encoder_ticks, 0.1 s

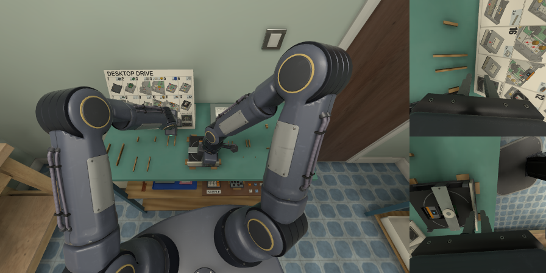R joints -13 33 -3 126 -21 21 -46, 367 -103 63, 5 20 -98, -97 24 0, 12. L joints -25 56 -4 91 -67 19 -26, 593 -12 71, 51 -14 -85, 82 -22 53, 28. Torso joints 539. Base. Head -15 54. Camera 44 -19 722, 56 -15 -82, -26 -97 0
1896,2423,2014,3477,1811,2289,1523,12,1768,2680,2005,3088,1283,2261,1757,28,539,0,0,2048,1879,2668

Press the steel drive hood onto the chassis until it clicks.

1942,2408,2031,3438,1816,2345,1479,12,1768,2681,2004,3088,1283,2260,1758,20,539,0,0,2048,1880,2668
